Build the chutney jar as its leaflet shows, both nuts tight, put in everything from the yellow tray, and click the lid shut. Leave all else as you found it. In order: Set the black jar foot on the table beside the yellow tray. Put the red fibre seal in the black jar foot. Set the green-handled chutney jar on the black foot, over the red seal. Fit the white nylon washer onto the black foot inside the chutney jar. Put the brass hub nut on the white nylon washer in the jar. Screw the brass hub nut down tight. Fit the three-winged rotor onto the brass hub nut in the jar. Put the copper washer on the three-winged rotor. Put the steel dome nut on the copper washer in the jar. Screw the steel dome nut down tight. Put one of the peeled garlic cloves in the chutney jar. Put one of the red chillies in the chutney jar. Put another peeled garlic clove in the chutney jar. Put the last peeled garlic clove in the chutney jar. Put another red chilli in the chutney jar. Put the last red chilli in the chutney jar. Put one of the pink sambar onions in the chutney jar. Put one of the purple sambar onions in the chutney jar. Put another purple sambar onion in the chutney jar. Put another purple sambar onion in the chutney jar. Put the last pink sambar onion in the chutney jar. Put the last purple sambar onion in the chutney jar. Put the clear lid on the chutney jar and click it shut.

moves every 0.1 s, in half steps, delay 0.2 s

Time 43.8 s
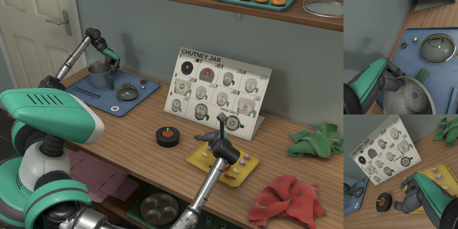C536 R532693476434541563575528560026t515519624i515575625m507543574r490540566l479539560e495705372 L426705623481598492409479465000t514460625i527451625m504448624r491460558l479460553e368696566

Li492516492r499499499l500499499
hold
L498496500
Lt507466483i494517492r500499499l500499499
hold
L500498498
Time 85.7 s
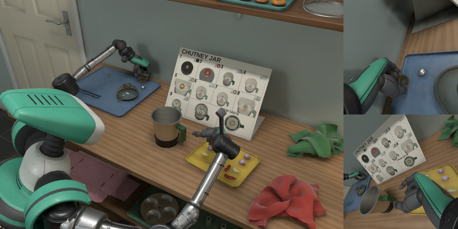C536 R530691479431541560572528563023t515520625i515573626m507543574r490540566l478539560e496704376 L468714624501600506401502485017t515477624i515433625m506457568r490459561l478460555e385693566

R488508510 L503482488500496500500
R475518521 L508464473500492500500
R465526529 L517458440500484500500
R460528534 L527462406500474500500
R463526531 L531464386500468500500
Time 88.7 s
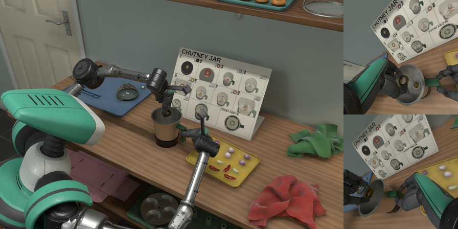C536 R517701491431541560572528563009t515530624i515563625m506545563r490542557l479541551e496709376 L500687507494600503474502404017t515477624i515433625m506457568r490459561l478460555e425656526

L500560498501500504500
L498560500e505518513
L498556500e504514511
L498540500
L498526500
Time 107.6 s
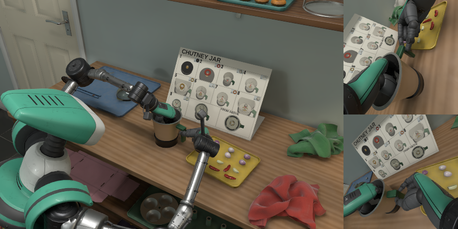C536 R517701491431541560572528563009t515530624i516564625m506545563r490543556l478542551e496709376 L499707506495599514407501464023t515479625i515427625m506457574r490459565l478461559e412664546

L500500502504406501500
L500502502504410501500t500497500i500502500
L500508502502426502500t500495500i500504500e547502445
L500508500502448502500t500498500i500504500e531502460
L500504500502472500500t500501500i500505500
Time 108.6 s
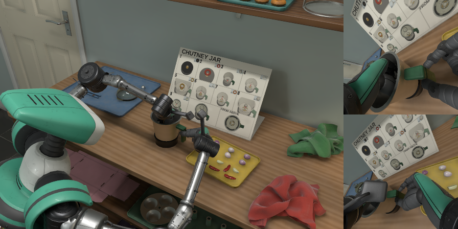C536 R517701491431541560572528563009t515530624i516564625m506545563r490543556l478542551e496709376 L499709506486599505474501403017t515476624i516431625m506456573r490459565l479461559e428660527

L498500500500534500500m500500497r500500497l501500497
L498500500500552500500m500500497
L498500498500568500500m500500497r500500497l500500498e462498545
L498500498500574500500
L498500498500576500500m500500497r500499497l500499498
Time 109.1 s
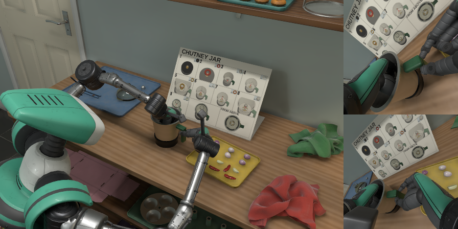C536 R517701491431540560572528563009t515530624i516564625m506545563r490543556l478542551e496709376 L499709506488599510441501420016t516475624i515431625m506456568r490460560l479461554e422660534

L497500497498576500500e453520555
L496500499498576500500
L496500499498576500500i502512497m500499498r500499499l500499499
L497500497498576500500e460532544
L496498499498576500500
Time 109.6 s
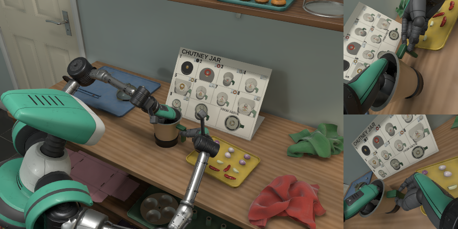C536 R517701491431540560572528563009t515530624i516564625m506545563r490543556l478542551e496709376 L499709506496599516404501471016t516475624i515431625m506456565r490459557l479460552e413664546

Rt503512496 L496498499500576500500t499489497i502511497r499499499l500499499
L498498500500574500500
L498498502498574500500
L498498502498576500500e497538514
L498498502500576500500
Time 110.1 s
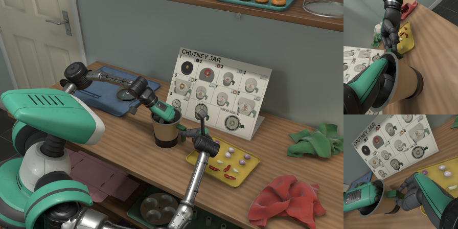C536 R517701491431541560572528563009t515530624i516564625m506545563r490543556l478542551e496709376 L499709506508599514412501547017t515475624i515432625m506455563r490458556l478458551e405677557

L498498502500576500500
L498498502500578500500
L498496500500578500500e540520484
L498496500500576500500
L498496502500576500500
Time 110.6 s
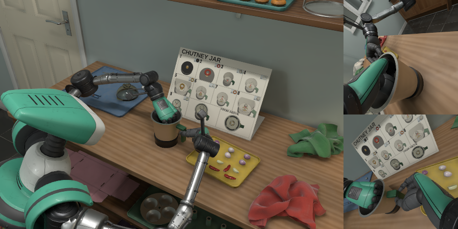C536 R517701491431541560572528563009t515530624i516564625m506545563r490543556l478542551e496709376 L499709506515599505464501593017t515476624i515432625m506455563r490458556l478458551e411685556

L500498502500574500500e555506463
L500498500500560500500
R498498500 L498496500502544500500t500491498i501508498
L498496500502524500500t500497500i500503500
L498494500t500501500i500499500
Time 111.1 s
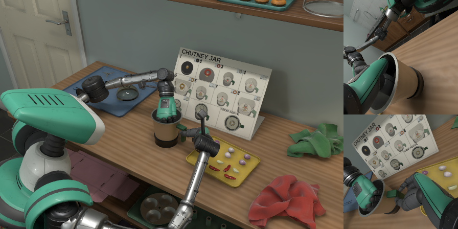C536 R517701491431541560572528563009t516530624i516564625m506545563r490543556l478542551e496709376 L499709506516599496519501598017t515476624i516432625m506455563r490458556l478458551e422687549

Lt500501500i500499500
Lt500502500i500498500
hold
L500500500
L500498500500496500500t500501500m500501504r500502502l500501501
L500494500500480500500i500499500m500501507r500502506l501502505
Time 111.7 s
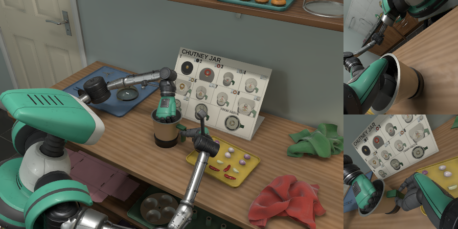C536 R517701491431541560572528563009t516530624i516564625m506545563r490543556l478542551e496709376 L499708506516599495526500597021t515478624i515429625m506455563r490458556l478458551e425687547

L500490500500460500500i500498500m500501507r500500505l500501504
L500492498500436500500t500501500m500500506r500500503l501502504e452488534
L500498498500418500500m500500504r500500502l501502503e438484540
L498500498500410500500m500500503r500500502l501501503
L498500498500406500500r500500502
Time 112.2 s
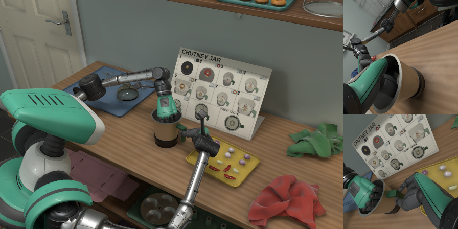C536 R517701491431540560572528563009t516530624i516564625m506545563r490543556l478542551e496709376 L499707506516599503481500598022t515479624i515427625m506457573r490459562l479461556e415685554

L500498498500406498500r500500502e452462514
L502498498500408498500r500500502l500500502
L502498498500408498500r500500502
L502500498502406500500e496448481
L502500498502406500500
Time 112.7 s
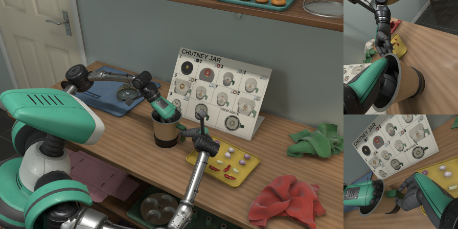C536 R517701491431541560572528563009t516530624i516564625m506545563r490543556l478542551e496709376 L499707506508599513413501549023t515480624i515427625m506457574r490459565l479461560e405676557

L502498498502406498500e525444458
L502498500502406498500
L502498502504408501500e554474450
L503500503504408501500
L503502503504406501500
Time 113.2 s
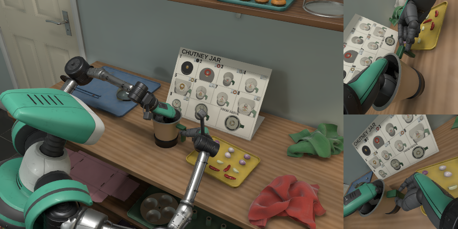C536 R517700491431541560572528563009t516530624i516564625m506545563r490543556l478542551e496709376 L499707506497599514404501472023t515480624i515427625m506457574r490459566l479461560e409664548

L500500502504406501500e555474426
L498502502502410500500i499502500e549478427
L500504502502426500500i499504500
L500508502502446502500i500504500
L500506500502472502500i500505500
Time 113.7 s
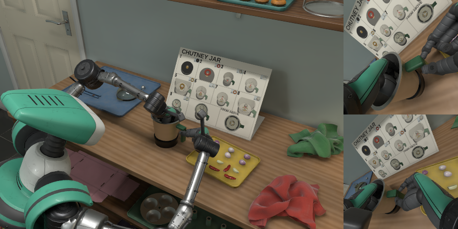C536 R517701491431541560572528563009t516530624i516564625m506545563r490543556l478542551e496709376 L499708506487599506462501408023t515480624i515428625m506457574r490459566l479461560e426660530

Lt501497500i501502500
L498500500t501492499i501506499m500500499r500500499l500499498
L498500502500500500500t501487498i501510498m500500497r500500497l501500497
Ll501499497
L500500500500502500500t500488498i501510498m500500497r500500497l501499497
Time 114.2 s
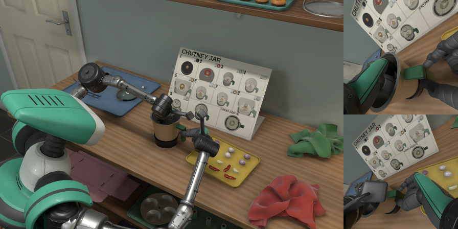C536 R517701491431541560572528563009t515530624i516564625m506545563r490543556l478542551e496709376 L499709506486599505474501403018t515478624i515433625m507457573r490459564l479461558e428661527

L500500500500516500500m500500497r500500497
L500500500500532500500i502510497m500500497l500500498
L498500500500552500500t501487497i502511497m500500497r500500497l500500498e468492534
L498500498500568500500m500500497l500500498
Rt503511497i501487496 L497500497500574500500m500500497r500499497l500499498
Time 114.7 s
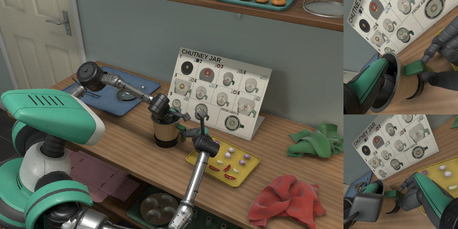C536 R517701491431541560572528563009t515530624i516564625m506545563r490543556l478542551e496709376 L499709506486599507458501409017t515477624i516434625m507457568r490459561l479460555e427661529

L498500498498576500500m500500497l500499498e453512555
L498500500498576500500
L496500499498576500500i501512497m500499498r500499498l500499499
L496500499498576500500e456530550
L496500499498576500500
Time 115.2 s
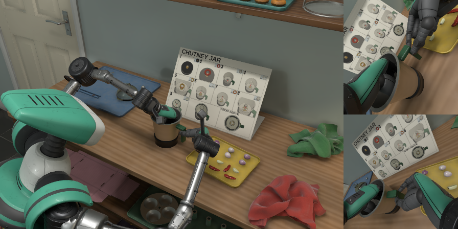C536 R517701491431540560572528563009t515530624i515563625m506545563r490543556l478542551e496709376 L499709506495599515407501464017t516476624i515433625m507456564r490458557l478459552e413664546

L496500499498576500500
L496500499498578500500t498488498m500499500r500499500
L496498499498578500500e480536526
L498498502498576500500
L498498502498576500500
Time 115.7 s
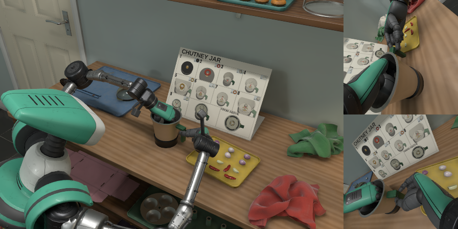C536 R517701491431541560572528563009t515530624i515563625m507545563r490543556l478542551e496709376 L499708506506599515406500534017t515476624i515433625m507455563r490457556l478458551e405674556

L498500502498576500500
L498498502498576500500
L498498502498576500500e532528493
L498498500498576500500
L500498502500576500500
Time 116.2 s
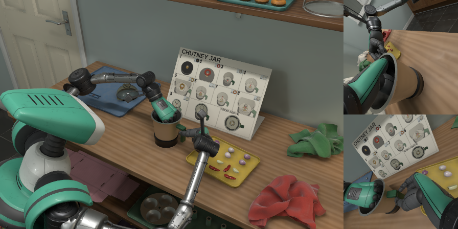C536 R517701491431541560572528563009t516530624i515563625m507545563r490543556l478542551e496709376 L499708506515599508451501587017t515476625i515433625m507455563r490457556l478458551e409684557

L500498502500576500500e552510470
L500496500500574502500t499489497i502511497
L498496500500562502500t499490497
L498496500500544500500t499492498i501508498
L498496500502522500500t500497500i500502500
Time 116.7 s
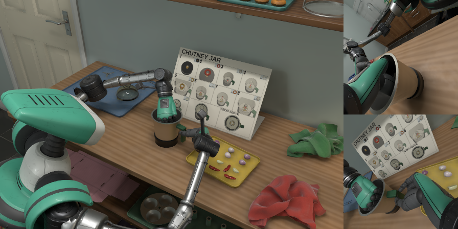C536 R517701491431541560572528563009t516530624i515563625m507545563r490543556l478542551e496709376 L499708506516599497511501599018t515477624i515433625m507455563r490457556l478458551e420687551

L498494500502508500500t500500501i500499500
Rt501512497i502488496 Lt500501500i500498500
Lt500501500i500498500
Lt500502500i500498500
Lt500503500i500497500
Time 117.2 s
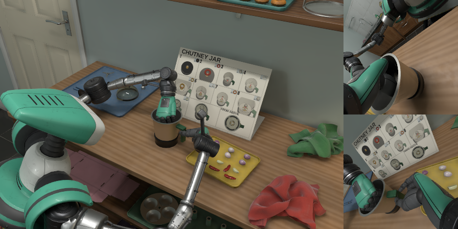C536 R517701491431541560572528563009t515530624i515563625m507545563r490543556l478542551e496709376 L498708506516599495526500596021t515478625i515431625m507455563r490457556l478458551e425687547

Lt500502500i500497500m500501503r500501502l500501502
Lm500501506r500503504l501502503
Lt500499500m500500506r500502506l501502506
L500500500m500500506r500500504l500500504
Lm500501505r500500503l500500503
L500498500500496500500m500500502r500500502l500500502
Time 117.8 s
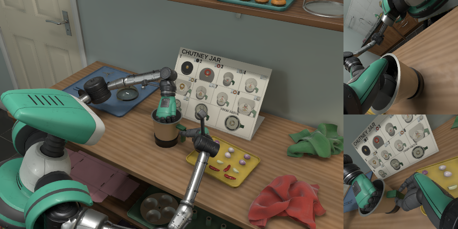C536 R517701491431540560572528563009t515529624i515563625m506545563r490543556l478542551e496709376 L499708506515599496526500597024t515481625i515427625m507456568r490460560l479460555e425687547

L498494498500480500500m499500502r500500502
L498490498500460500500r500500502e466492525
L498492498500436500500m500500502l500500501e449488536
L498496498500418498500m500500501r500501502e436486541
L500498498500410498500l501501501
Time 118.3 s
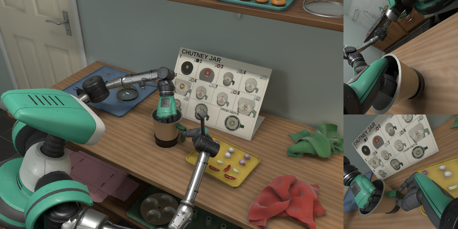C536 R517701491431540560572528563009t515529624i515563625m506545563r490543556l478542551e496709376 L499707506516599499505500600023t515480625i515427625m506456573r490459565l478460559e419685552

L500500498500406500500
L500500498500406500500e452464514
L500498498500408498500
L500498498500408498500
L502502498500406498500e496446479
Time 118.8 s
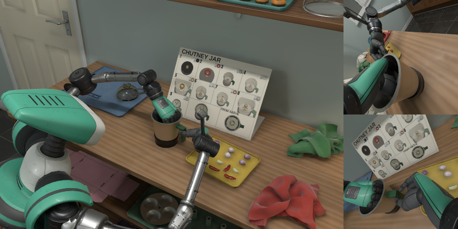C536 R517701491431541560572528563009t515529624i515563625m506545563r490543556l478542551e496709376 L499707506511599511428500569023t515480625i515427625m506456574r490460566l479461560e405678557

L504500499502406498500
L502498500502408500500
L502498500502408500500
L502498502504406501500e554470448
L503498503504406501500
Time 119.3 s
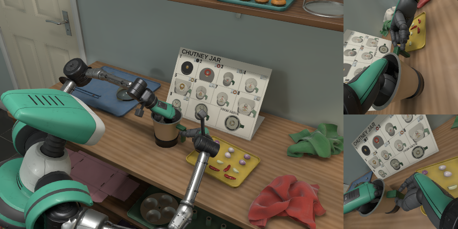C536 R517701491431540560572528563009t515529624i516563625m506545563r490543556l478542551e496709376 L499707506499599514401501490023t515480625i515427625m506456574r490460566l479461560e409665549

L502500500504406501500
L500502502504406501500e557478428
L500502502504410501500t500496500i500503500e551482427
L500504502502426500500t500493500i500505500
L500508500502446500500i500506500
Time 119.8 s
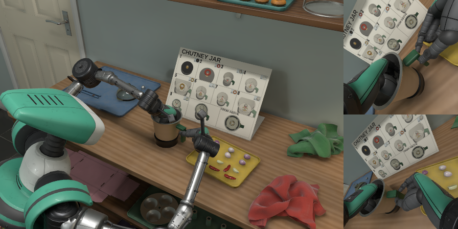C536 R517701491431540560572528563009t515529624i516563625m506545563r490543556l478542551e496709376 L499707506489599510437501422023t515480625i515427625m506456574r490460566l479461560e421660536

L500506502502472502500t500497499i500502500
Lt501493498i501505499m500500499r500499499l500500499
Lt501488497i501510497m500500497r500500497l500500497
L500500500500500500500t501486497i501512497
L500500500500502500500m500500497r500500497l501500497
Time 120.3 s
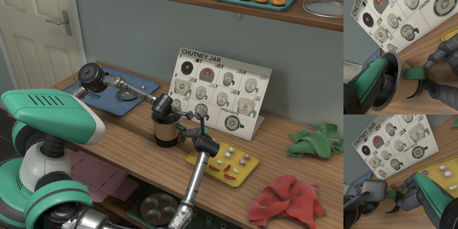C536 R517701491431541560572528563009t515529624i516563625m506545563r490543556l478542551e496709376 L499709506485599505474501403017t515476624i515431625m506456573r490460566l479461559e428661527

L500500500500516500500t502486497m500500497r500500497l501499497
L500498500500534500500i502512497m500500497r500500497e479492520
L498500500500552500500t501486497m500500497r500500497l500500498
L498500498500568500500m500500497r500500497l500500498
L498498498498574500500e453504555
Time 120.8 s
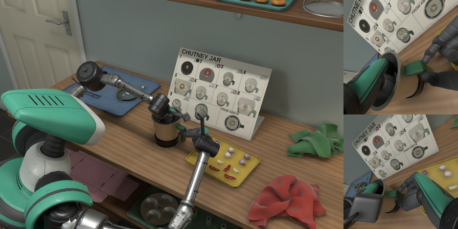C536 R517701491431540560572528563009t515529624i516562625m506545563r490543556l478542551e496709376 L499709506487599508452501412016t515475624i515431625m506456568r491460560l479460554e425660531

L498498498498576500500m500500497r499499498l500499498
L497498497498576500500t500491498i501508498
L497500497498576500500t500492498i501507498m500499498l500499499e454524553
L498500498498576500500t500494499i501506499r500498499l500499499
L497498497498576500500t500492499i502508499l500499500
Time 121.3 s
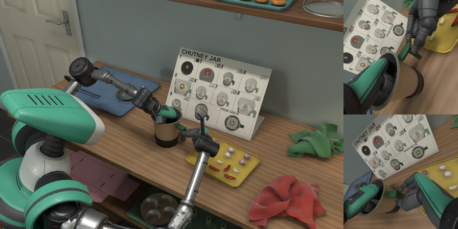C536 R517701491431541560572528563009t515529624i516562625m506545563r490543556l478542551e496709376 L499709506495599515406501465017t515475624i515431625m506456564r490459558l479459552e413664546

L496498499498574500500t500491498i502509498
L496498499498574500500t500495499i501507499e470536532
L496498499498576500500m500500501r500500501l500500501
Rt503513497i502489497 L498498502498576500500t500494499m500500502
L498498502498576498500t500492498i501508498m500500501
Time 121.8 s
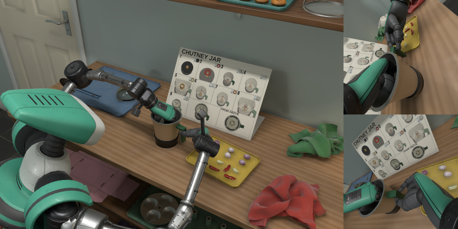C536 R517701491431540560572528563009t515529624i516562625m506545563r490543556l478542551e496709376 L499708506506599515406500534017t515475625i515430625m506455564r490458557l478458552e405674556

L498498502500576498500t499490498i501509498r500499499l501500500e511532506
L498498502500576500500t500489498i502510498m500500499l500500499
L498498502500576500500t500488497i502512497
L498498502500578500500t500487497i502513497m500500499r500500499
L498496502500578500500m500500499e548512476
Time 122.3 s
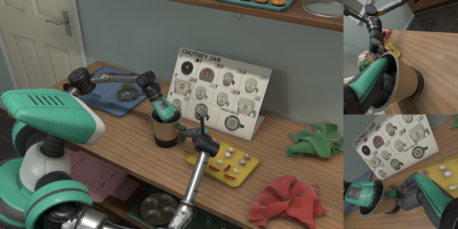C536 R517701491431541560572528563009t515530624i516563625m506545563r490543556l478542551e496709376 L499708506514599507451501587017t515475625i515431625m506455564r490457557l478458552e409684557

L498496500500576500500
L498496500500572500500
L500498502500560500500
L500496502500544500500t500490498i501509498
L498496500502524500500t500497499i500503499
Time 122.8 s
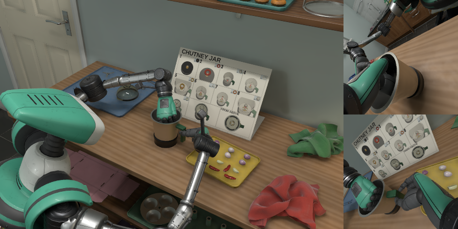C536 R517701491431540560572528563009t516530624i516563625m506545563r490543556l478542551e496709376 L499708506516599496516501599017t515475625i516431625m506455563r490457556l478458551e422687549

Lt500501500i500499500
L498494500t500501500i500499500
Lt500502500i500498500
L500500500t500502500i500498500
Lt500504500i500498500m500501503r500501502l500500501
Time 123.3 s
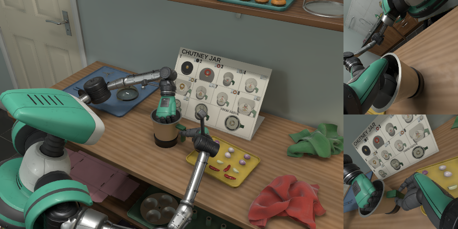C536 R517701491431541560572528563009t516530624i516563625m506545563r490543556l478542551e496709376 L499707506516599495526500597019t515477625i515429625m506455563r490457556l478458551e425687547

Lt500503500m500500506r500502504l501501504
L500502500i500499500m500500506l500501503
Lm500500506r500503504l501502505
Lm500501505r500501505
L498500500500498500500l501501504
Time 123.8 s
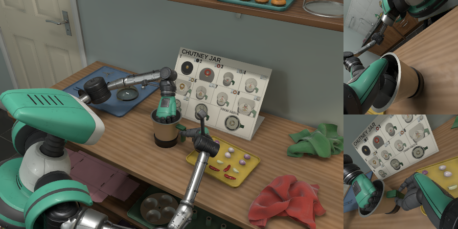C536 R517701491431541560572528563009t516530624i516563625m506545563r490543556l478542551e496709376 L499708506516599495526500597024t515480625i515427625m506456570r490460561l478460555e425687547

L498494498500482500500m500500502r500499503l500500502e483492513
L500490498500464500500
L500490498500442500500
L498496498500426500500
L498498498500418500500e437484535
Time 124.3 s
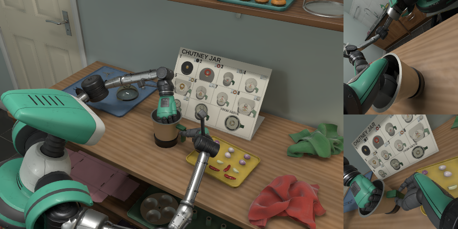C536 R517701491431540560572528563009t516530624i516563625m506545563r490543556l478542551e496709376 L499707506516599500500500600024t515480625i515427625m506457574r490460565l478461559e419686551

L500498498500416498500
L500498498500416498500
L500500498500416498500e463466510
L500502498500418498500
L500504498500420500500t501496500i500503500e486458491
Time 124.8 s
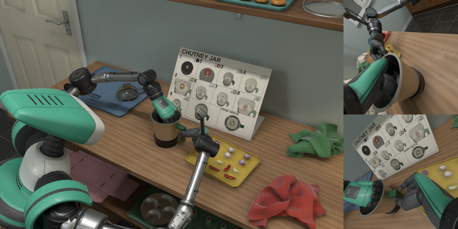C536 R517701491431540560572528563009t516530624i516563625m506545563r490543556l478542551e496709376 L499707506511599511430500571024t515480625i515427625m506456574r490460566l478461559e406680557

L500508498500434500500t501494500i500505500
L502506498500452498500t500494500
L500504500500474498500t500499500
Lt500495499i500504499
Lt501490498i501509498m500500497r500500497l501500498
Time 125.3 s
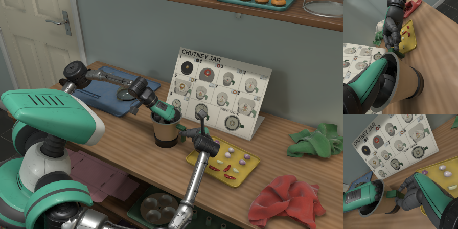C536 R517701491431541560572528563009t516530624i516563625m506545563r490543556l478542551e496709376 L499708506506599515404502526019t515477625i515430626m506456574r490460566l478461559e405672555

Lt501487497i501512497
L500500500500504500500t502485496i502514496m500500497r500500497l501500497
L500502500500520500500t502480494i502518494m500500497r500500497
L500502500500532500500t502480494i503519494m500500497l500500498
L500502500500524500500t502478494i503520494m500500497r500500497l500500498
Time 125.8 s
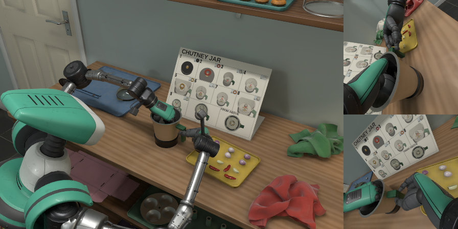C536 R517701491431541560572528563009t515530624i516563625m506545563r490543556l478542551e496709376 L499709506506599515405501532016t515475624i515432625m506456570r491460562l479461556e404673556

L500502500500510500500m500500497l500499498
Lt501479494m500500497r500499497l500499498
Lm500500497l500499498
L500502500500504500500
L498502500500522500500m500499498r499499499l500499498e497506503
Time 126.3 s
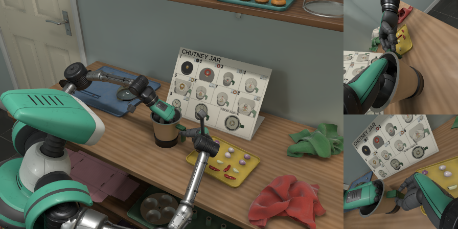C536 R517701491431541560572528563009t515530624i516563625m506545563r490543556l478542551e496709376 L499709506508599514409501542016t516475624i515432625m507456565r491459558l479460553e404675556

L498502500498542500500
L498502500498550500500
L498502500500548500500t501479494r500499499
L498502500500530500500
L500500500498512500500
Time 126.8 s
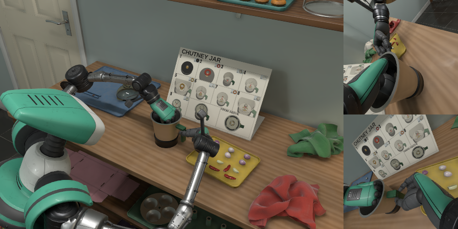C536 R517701491431541560572528563009t515530624i516563625m506545563r490543556l478542551e496709376 L499709506512599511428501569016t515475624i515432625m507455563r490458557l478459551e405680558

hold
hold
L498502500500522500500
L498500500500544500500e517512496
L498500500500550500500
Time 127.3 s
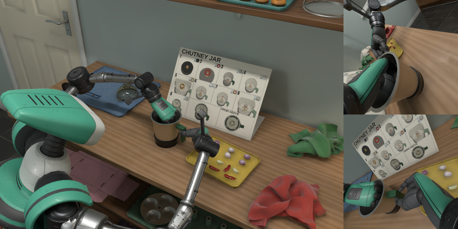C536 R517701491431541560572528563009t515530624i516563625m506545563r490543556l478542551e496709376 L499709506513599510433501574016t515475624i515432625m507455563r490458556l478459551e406681558

L498500500500548500500
L500500500500530500500
L500500500
L500500500500502500500t500480494i503519494r500499499
hold
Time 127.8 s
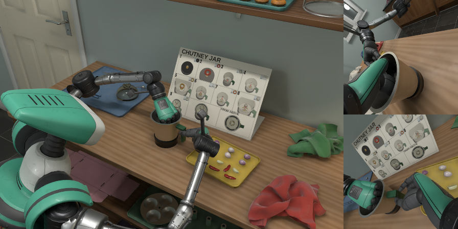C536 R517701491431541560572528563009t515530624i516563625m506545563r490543556l478542551e496709376 L499709506516599505464501593016t515475624i515432625m507455563r490458556l478459551e411684556

hold
L498500500500522500500
Rt504512496 L498500502500542500500
L500500500500550500500e533506481
L500498500500548500500
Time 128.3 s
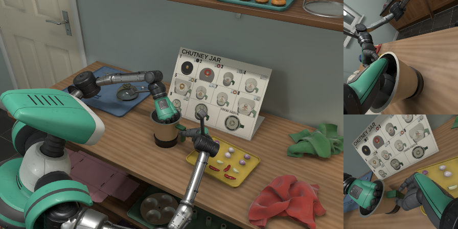C536 R517701491431541560572528563009t515530624i516563625m506545563r490543556l478542551e496709376 L499709506516599503479501598016t514475624i515432625m507455563r490457556l478459551e414686555

L500498500500530502500
hold
L498500500500502500500
hold
hold
